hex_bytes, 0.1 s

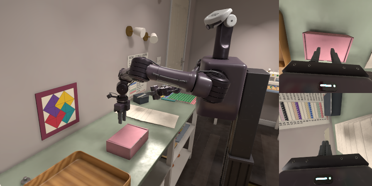R 84 519 1518, -68 36 65, 26 93 -25, 0. L -86 528 1030, 1 100 0, 45 0 89, 35. Base. Camera 1517, 1 32 95, 100 -4 0

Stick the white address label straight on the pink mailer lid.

71083777180E7DA7ECFFF800800800800800800AF9800800800
